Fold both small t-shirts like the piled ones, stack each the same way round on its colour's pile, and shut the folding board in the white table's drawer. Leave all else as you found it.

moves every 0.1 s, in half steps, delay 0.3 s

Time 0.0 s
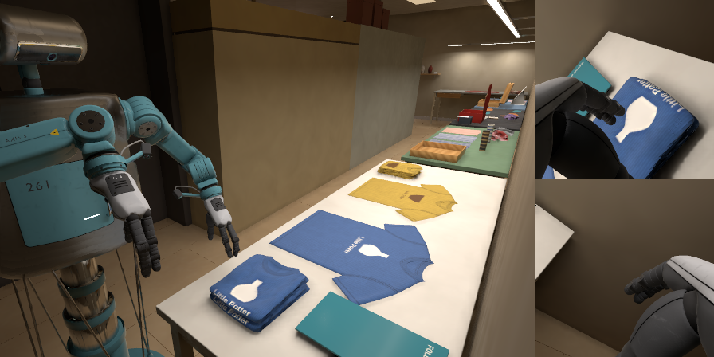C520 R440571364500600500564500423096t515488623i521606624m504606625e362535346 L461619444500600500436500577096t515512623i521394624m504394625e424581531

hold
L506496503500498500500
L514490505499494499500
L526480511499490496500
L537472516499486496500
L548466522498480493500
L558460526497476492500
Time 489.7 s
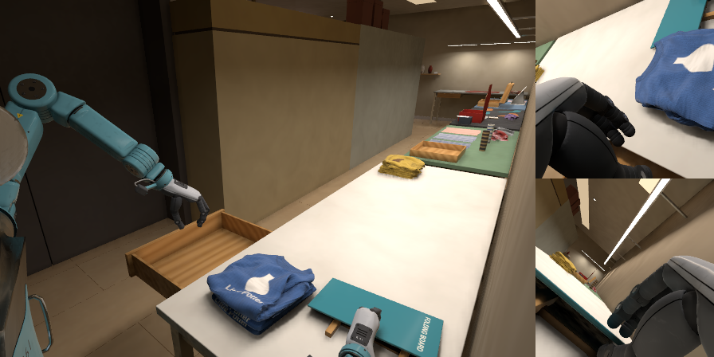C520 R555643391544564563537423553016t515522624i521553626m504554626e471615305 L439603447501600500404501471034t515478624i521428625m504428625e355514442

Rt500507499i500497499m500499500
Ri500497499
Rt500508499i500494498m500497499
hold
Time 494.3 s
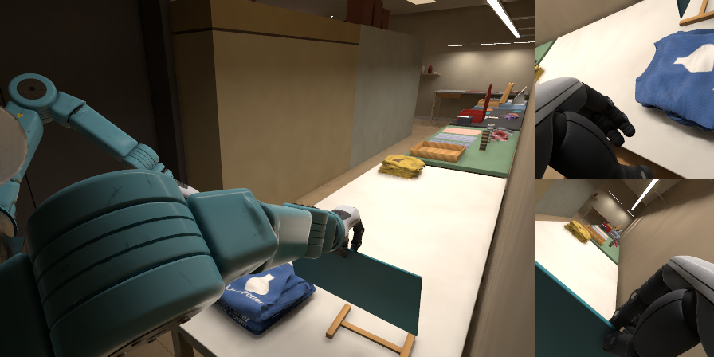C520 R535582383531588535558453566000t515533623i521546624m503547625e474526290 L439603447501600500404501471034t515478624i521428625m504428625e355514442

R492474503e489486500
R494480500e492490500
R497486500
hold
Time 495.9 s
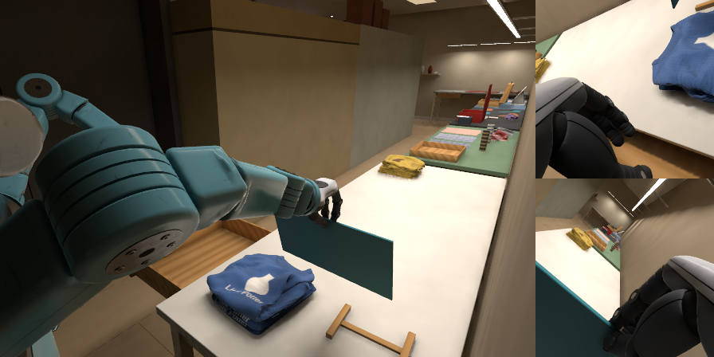C520 R526575404531588535559453566000t515533623i521546624m504547625e465522313 L432603466501600500405501469034t515478624i521428625m504428625e346514463

B516564508
B516566509
B516566509
B515564509
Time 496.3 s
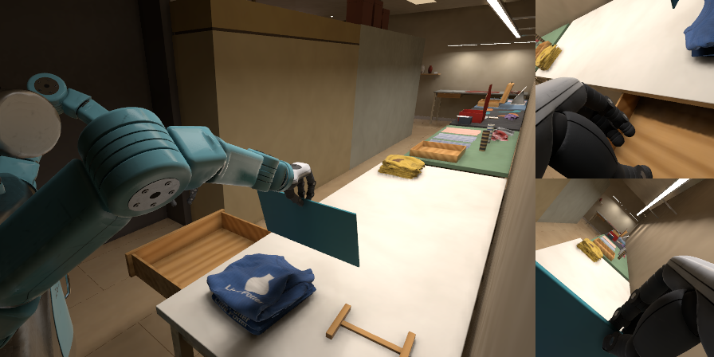C520 R515575435530588536557453568000t515533623i521546624m504547625e457522342 L419603494501600500406501467034t515478624i521428625m504428625e334514489

B515562508
B514559507
B513554507
B512548507
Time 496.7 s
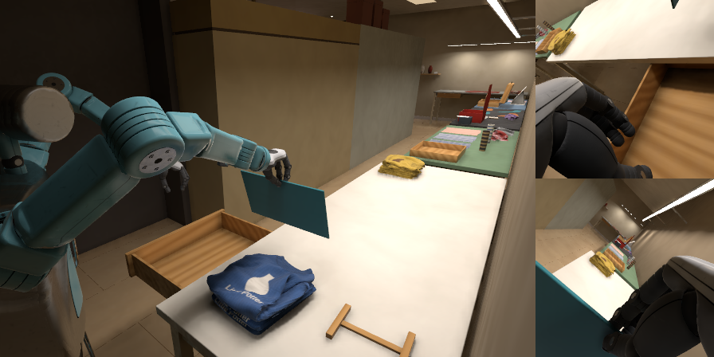C520 R502575468529588537555453569000t515533623i521546624m504547625e446522373 L405603524501600500407501464034t515478624i521428625m504428625e320514517

B511542506
B509535504
B506527503
B504519503
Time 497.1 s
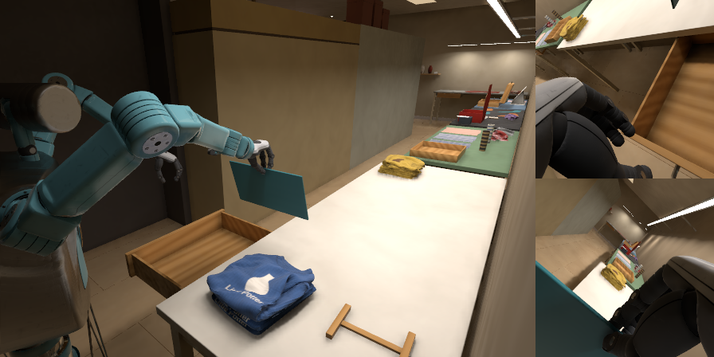C520 R491575494528588537553453571000t515533623i521546624m504547625e438522396 L393603548501600500407501462034t515478624i521428625m504428625e309514538

B503510502
hold
hold
hold
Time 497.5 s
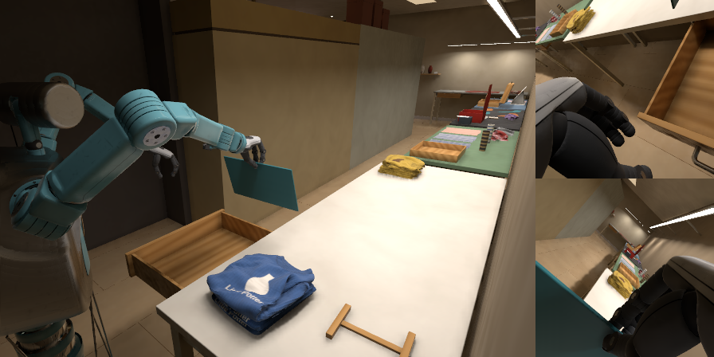C520 R486575506528588537553453571000t515533623i521546624m504547625e435522406 L387603559501600500408501461034t515478624i521428625m504428625e304514546

hold
hold
R500498500
hold
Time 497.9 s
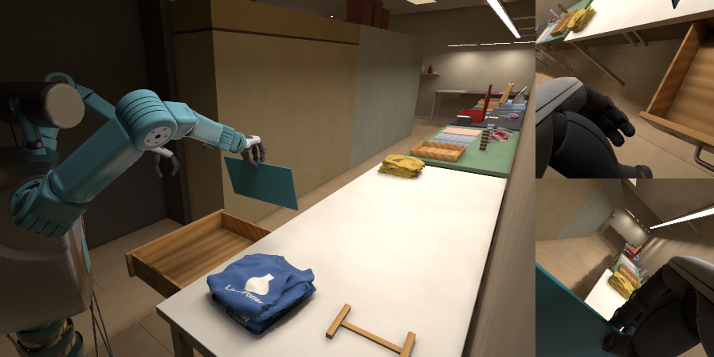C520 R486575505528588538553453571000t515533623i521546624m504547625e435522406 L387603559501600500408501461034t515478624i521428625m504428625e304514546

hold
hold
R496502507
R492504514t502527489m502487491e509512506
